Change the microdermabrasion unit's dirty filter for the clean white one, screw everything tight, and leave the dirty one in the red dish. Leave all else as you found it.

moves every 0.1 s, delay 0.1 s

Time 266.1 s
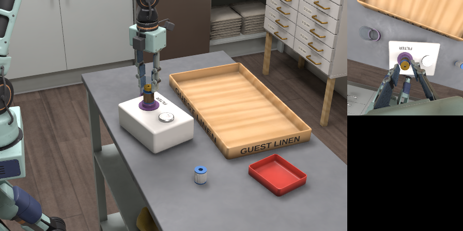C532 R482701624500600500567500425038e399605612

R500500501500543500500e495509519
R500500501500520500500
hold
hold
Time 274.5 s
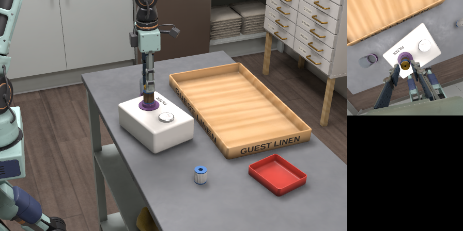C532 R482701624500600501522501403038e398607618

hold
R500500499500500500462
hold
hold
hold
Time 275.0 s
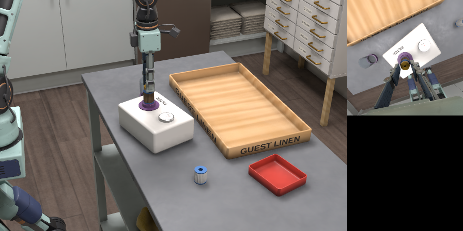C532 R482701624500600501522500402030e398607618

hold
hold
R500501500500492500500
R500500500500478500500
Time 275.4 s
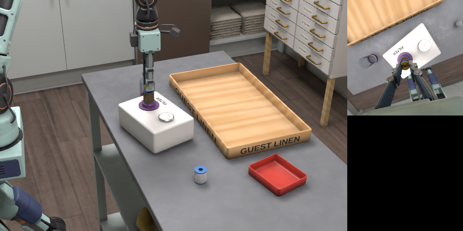C532 R482701624500600501522500402025e398607618

R500500500500464500500
R500500500500453500500
R500500500500447500500
R500500500500445501500
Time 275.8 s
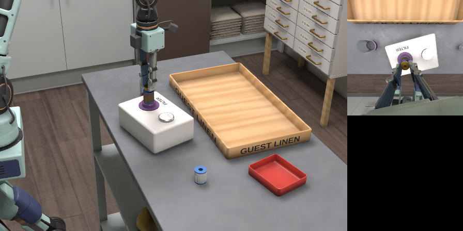C532 R482701624500600500566500425025e399605613

R500500500500445501500
R500500500500445500500
R500500500501445500500
R500500500501444501500
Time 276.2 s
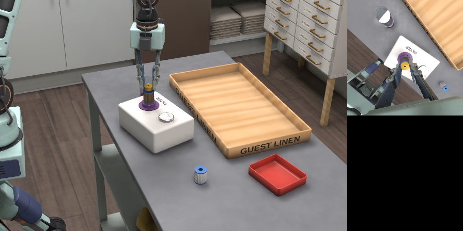C532 R482701624501600500600499499025e400603607

R500500500500444501500
R500500500500446501500
R500500500500446501500e503499495
R500500500500445501500
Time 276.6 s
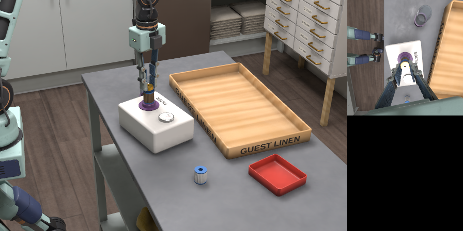C532 R482701624501600500560499580025e402601602

R500500500500444501500
R500500500500445501500
R500499500500445501500
R500499500500445501500
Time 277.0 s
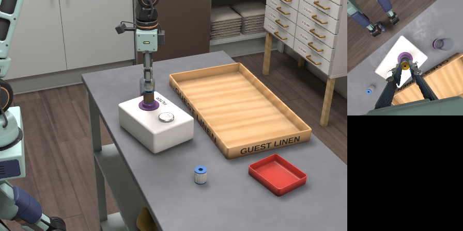C532 R482700624501600500479500598025e403601598

R500499500500445501500
R500499500500445501500
R500499500500446500500
R500499500501446500500
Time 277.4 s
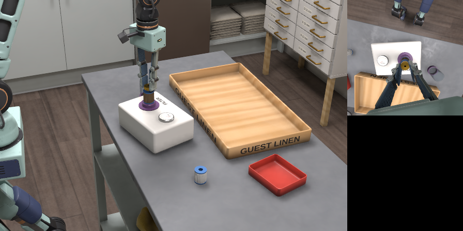C532 R482700624500600500413500550025e405601595

R500499500501445501500
R500499500500444501500e502500497
R500499500500445501500
R500499500500444501500
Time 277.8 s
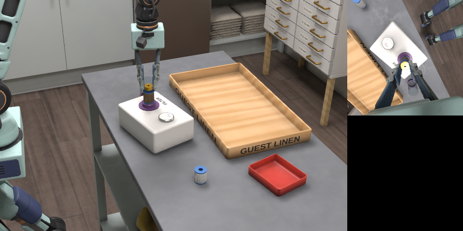C532 R482700624501600500402501480025e405600593

R500498500501444501500
R500498500501446501500
R500498500500446501500
R500498500500446500500
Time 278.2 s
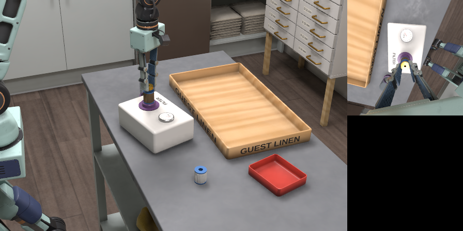C532 R482700624500600500450500413025e407600590

R500498500500453500500
R500498500500469500500
R500498500500482500500
R500498500500485500500
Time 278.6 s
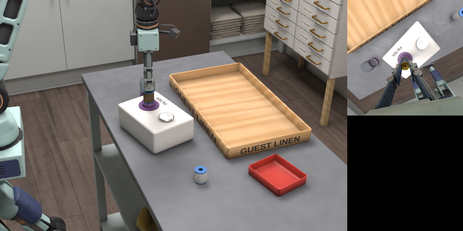C532 R482700624500600500513500401025e408600588

R500499500500485501500
R500499500500488501500e505501490
hold
hold
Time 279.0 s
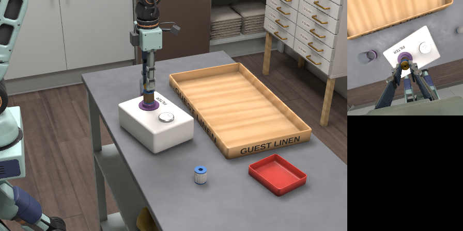C532 R482700624500600499534499406025e409601586

hold
R500500500500500500500
R499495501
R497486503
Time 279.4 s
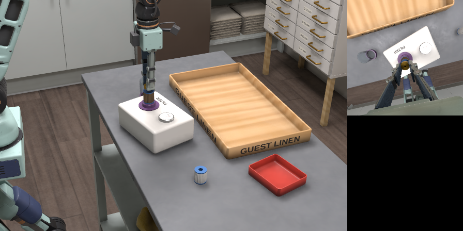C532 R482700624500600500535500406025e409600586

R491484509500499500500
R484494518500498500500
R478506527500496500500
R472512534500493500500
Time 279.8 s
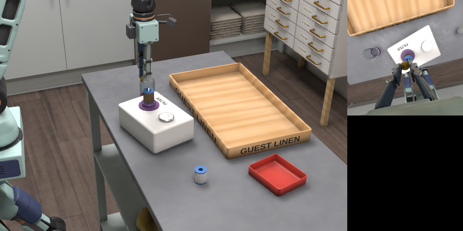C532 R479695628500600500536500407025e406599586

R469517537500492500500
R469523536500492500500
R473532531500491501500
R480541523501491501500
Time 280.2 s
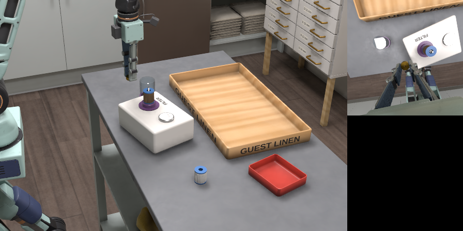C532 R464705645500600499548499412025e406600592

R488548515501492500500
R494551507501492500500
R498546502501494500500
R499536499
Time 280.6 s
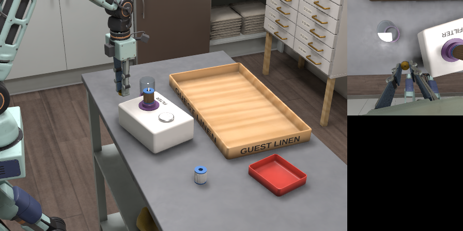C532 R459723651500600500558500418025e412604596

R500526499
R500517499
R500511500
R500505500
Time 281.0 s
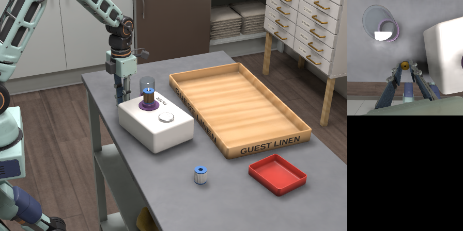C532 R459736651500600500560500420025e418608600

hold
hold
R500505500499500500527
hold
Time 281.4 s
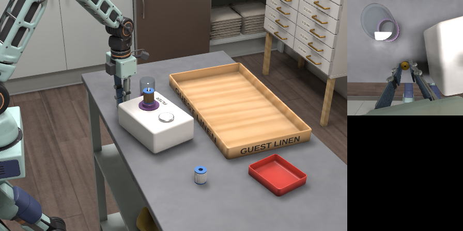C532 R459737651500600500560500420028e419609600

hold
R500500500
hold
hold
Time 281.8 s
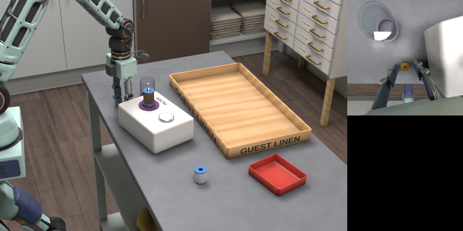C532 R459737651500600500560500420052e419609600

R500493500
R500479500
R501466501501503497500
R501460500501508493500
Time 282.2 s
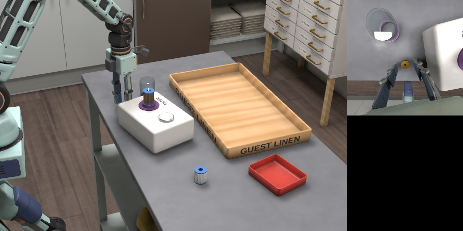C532 R459731651501600500559499420052e417607599

R501458499501511490500
R502459497501513489500
R505463492502513488500
R508466486502513488500
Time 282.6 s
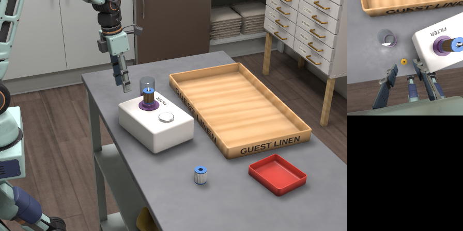C532 R460713650516599501544494411052e402599593

R511471480503513488500
R514478475504513488500
R516484470504513488500
R516489468504512488500
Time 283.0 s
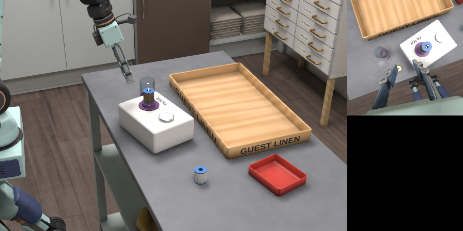C532 R465701640534594501524493403052e388595586

R518495467505511488500
R521501468506511488500
R522510474505509491500
R521521486502505495500
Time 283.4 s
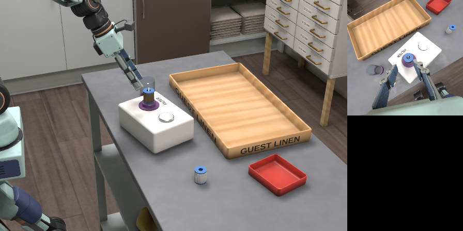C532 R475701625552586502505499400052e380593580

R519525494500502498500
R514521499500501499500
R508514500
R503506500
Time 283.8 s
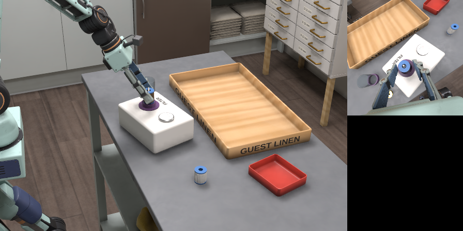C532 R481710624553585501503500400052e388594583

R501501500
hold
hold
R500500500500500500478
hold
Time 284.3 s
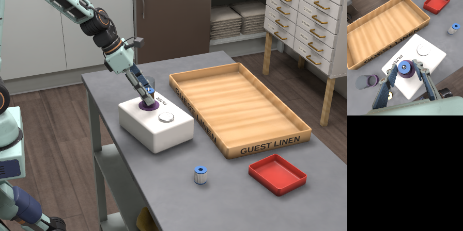C532 R482711624553585501503500400052e390595584

hold
hold
hold
hold
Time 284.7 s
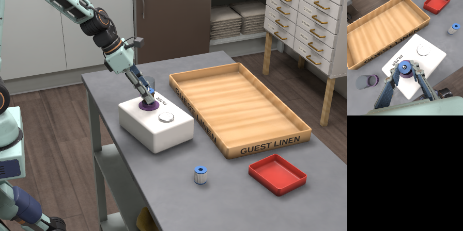C532 R482710624553585501503500400033e390595584

R500493500
R500480500
R499468500
R500462500
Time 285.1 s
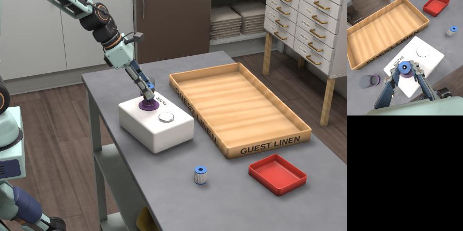C532 R482705624553584501502500400033e387594583

R504466497
R512477492
R521489486
R530499479
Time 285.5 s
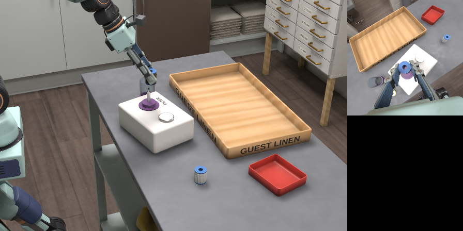C532 R486692620553585501502500400033e382593579

R537505474500501500500
R541507471
R544506470500502499500
R543506469500502499500
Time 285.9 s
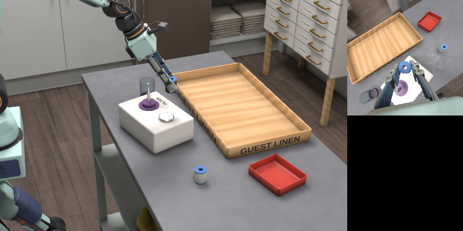C532 R504694608553585500501500400033e393595581

R543506469
R543506469500502500500
R544506469
R543506470500502499500
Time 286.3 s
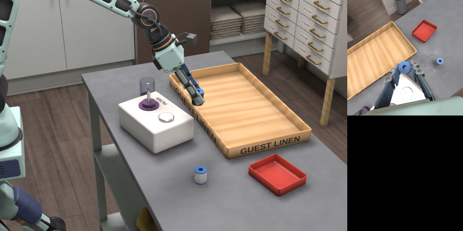C532 R521697596552585499498500400033e405598580

R542506470
R542506471500501499500e534518485
R543506471500502499500e535521478
R543506470500502499500e535524475
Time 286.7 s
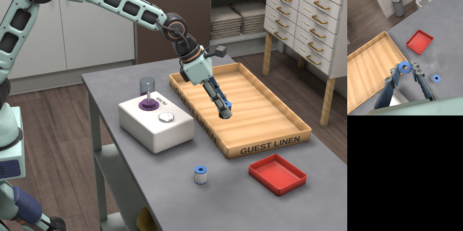C532 R540699582552585498496500400033e420606575

R544506469500502499500e534527476
R543506470e533530479
R543508471500501499500e532533483
R542512471500502499500
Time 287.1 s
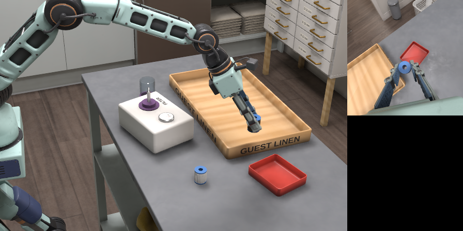C532 R559702569552585497494500400033e436618565

R538521474
R530532480500501498500
R521537487
R511535493
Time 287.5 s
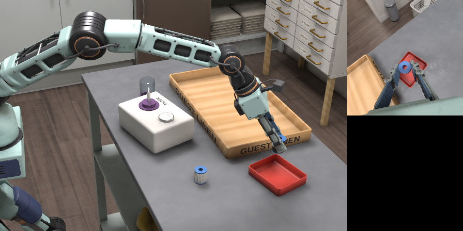C532 R574713558553585496491500400033e450635560

R504524499499500499500
R500511501
hold
R500499500
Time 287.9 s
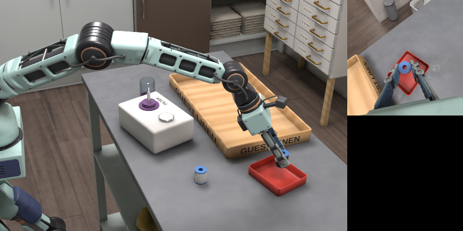C532 R575722557553584495491500400033e453642559

hold
hold
R500512500e502506496
R500524500e504510494
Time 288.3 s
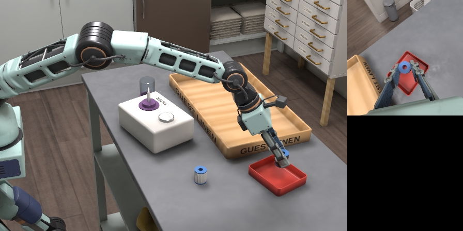C532 R576722557554584495491500400033e453641559

R500527500e504510496
R500521500
R499515500500501500500
R499513500
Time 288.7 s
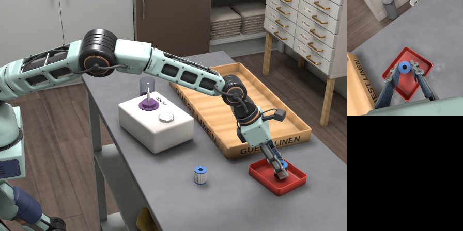C532 R576732557553584495491500400033e455646558

R500507500
hold
hold
R499505500500500501519
hold
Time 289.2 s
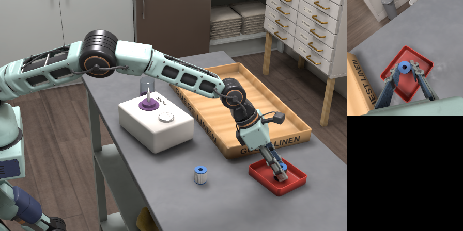C532 R576734557554584495491500400032e455647558

hold
hold
hold
hold
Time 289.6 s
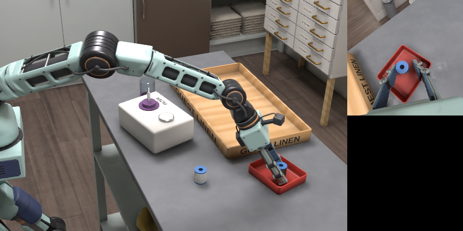C532 R575735557553584495491500400052e455647558

R501493500
R501479500
R497464500
R491457499500500501500
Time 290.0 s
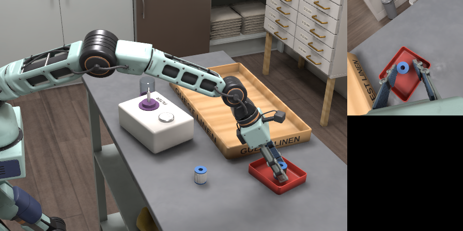C532 R576731557553585495491500400052e455645558

R481462499501500502500
R468472500501501503500
R456483499500501504500
R451493499500501505500
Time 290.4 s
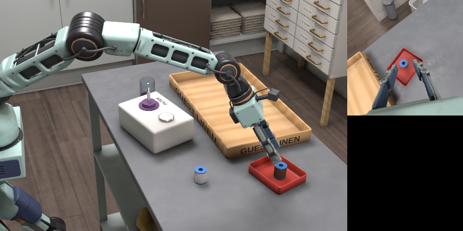C532 R567715557551586495490500400052e447632557

R449500499501501505500
R446501499501501505500
R449501499501501505500e470475495
R455501499501501505500e473480495
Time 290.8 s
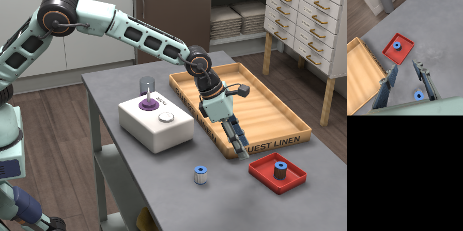C532 R542713556546589495489500401052e429614555

R459504499500501504500e477484498
R463508500500501504500e481487501
R470514500
R480520499
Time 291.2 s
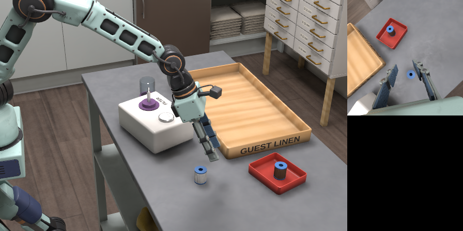C532 R526715556541591494487500401052e421608555

R489518500
R496508501
R499502500
hold
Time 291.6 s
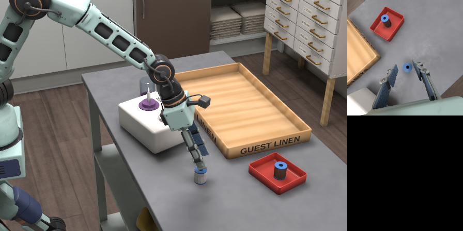C532 R520721556541591494487500401052e420608556

hold
hold
R500509499
R500519498
R499525498
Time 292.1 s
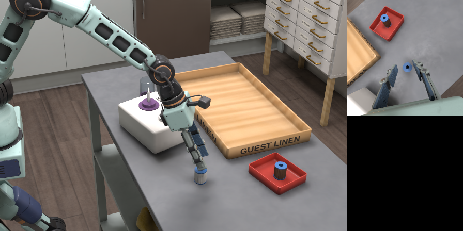C532 R520724556540591494487500401052e422609555

R499523499
R499519499500501500500
R499514499
R499507500
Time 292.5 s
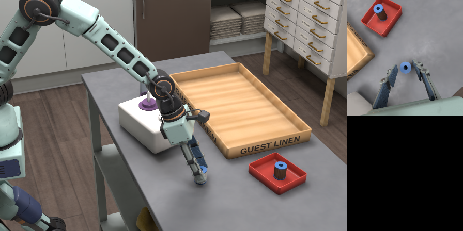C532 R520733555540591494486500401052e426611555

hold
hold
hold
R500500499500500500478
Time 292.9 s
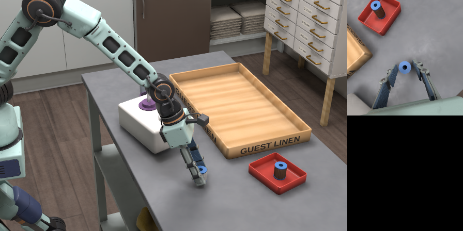C532 R520735555540591494486500401052e427612556

hold
hold
hold
R500497500
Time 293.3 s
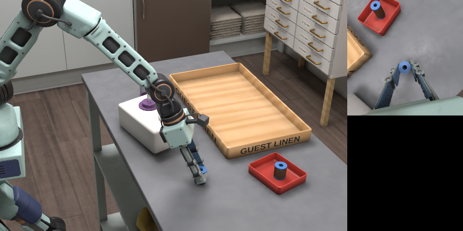C532 R520734555540591494486500401033e427612556

R501486500
R501472500
R500459501500497501500
R499452502501495501500e475489488
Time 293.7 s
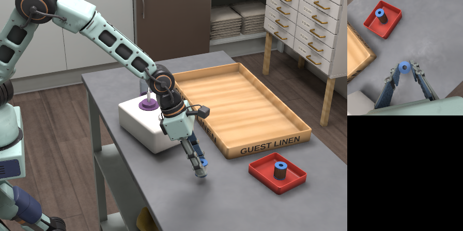C532 R520726555540591494487500401033e423610555

R497450505501493501500e474491483
R495450510500491501500e475492482
R490457520500490501500e477493486
R484463530501490501500e477494490
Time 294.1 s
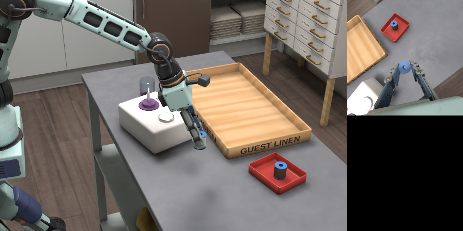C532 R518704558539592499498499400033e412605550

R479474537501490500500e479495492
R477485542500490500500e484497491
R476493545500490501500e489499490
R475496546501490501500e493501489
